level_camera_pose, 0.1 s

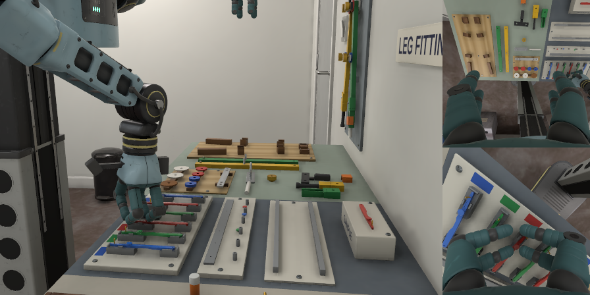R -154 304 707, -8 100 -4, -49 -1 87, 8, tips 19 -12 109, 19 12 109, -19 12 109, -19 -12 109. L 59 -93 1083, 0 100 0, -13 0 -99, 112, tips 19 66 131, 19 -66 131, -19 -66 131, -19 66 131. Base. Camera 316, 0 23 97, 100 1 0
R462576427492600496451499587008t500500500i500500500m500500500r500500500 L515477521500600500487500401112t500500500i500500500m500500500r500500500 B500500500

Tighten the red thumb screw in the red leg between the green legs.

R463576425495600493418500558000t500505500i500495500m500495500r500505500
